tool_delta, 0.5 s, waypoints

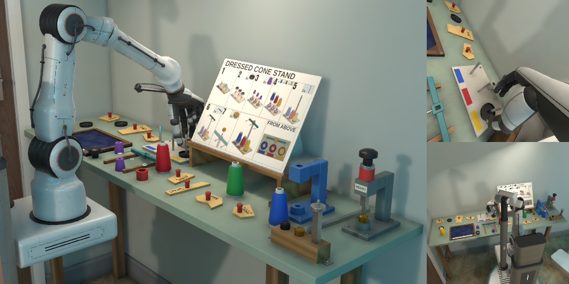R -103 612 2036, 11 99 -3, 29 0 96, 67, tips 21 23 177, 34 110 178, 9 111 178, -14 57 94, -30 55 84. Base. Camera 1490, 0 30 96, 100 0 0

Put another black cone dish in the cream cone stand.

R581573432493462475501t500499500i500501500m500500500r500500499l500500500 B500500500
